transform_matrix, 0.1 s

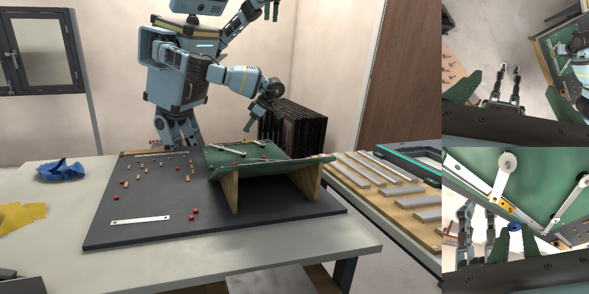R 498 -265 105, -50 -9 -86, 18 -98 0, 21. L 484 17 555, 0 0 -100, 0 -100 0, 110. Base. Camera 900 -1250 445, -44 82 -38, 88 47 0
right matrix: 0.845 0.181 -0.504 0.498 0.156 -0.983 -0.093 -0.265 -0.512 0.000 -0.859 0.105; gripper: 0.021
left matrix: 1.000 0.002 0.000 0.484 0.002 -1.000 -0.002 0.017 0.000 0.002 -1.000 0.555; gripper: 0.110
base: 0.000 0.000 0.000

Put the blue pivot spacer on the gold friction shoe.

right matrix: 0.848 0.174 -0.501 0.493 0.152 -0.985 -0.084 -0.261 -0.508 -0.005 -0.861 0.092; gripper: 0.000
left matrix: 1.000 0.002 0.000 0.483 0.002 -1.000 -0.002 0.016 0.000 0.002 -1.000 0.556
